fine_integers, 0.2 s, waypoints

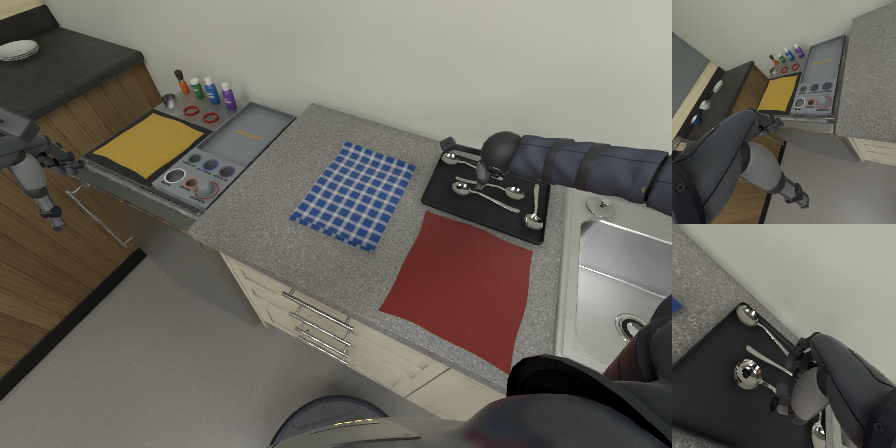R 553 -506 58, -1 -15 -99, 75 -66 9, 12, tips 17 28 106, 18 66 108, 6 44 74, -10 40 66, -21 39 60. L 525 311 265, 0 0 -100, -100 0 0, 96, tips 15 12 123, 21 -106 124, 4 -106 125, -13 -107 122, -28 -104 102. Base. Head -14 54. Camera 121 -18 616, 57 -14 -81, -24 -97 0
55348,-50613,5812,27488,12290,-1082,1158,1737,2814,10618,1762,6582,10770,595,4363,7423,-988,4011,6565,-2144,3914,5994,52539,31120,26459,22209,-22213,3,9600,1501,1198,12309,2111,-10564,12424,402,-10618,12530,-1256,-10691,12154,-2815,-10436,10223,0,0,0,-2429,9441

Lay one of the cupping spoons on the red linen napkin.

55365,-50617,4195,27478,12299,-1060,1157,1678,2879,10536,1758,6583,10762,591,4373,7424,-1012,4039,6576,-2126,3913,6009,52558,31123,26454,22208,-22213,4,9600,1500,1196,12309,2112,-10564,12424,402,-10617,12530,-1257,-10691,12154,-2816,-10435,10223,0,0,0,-2416,9439
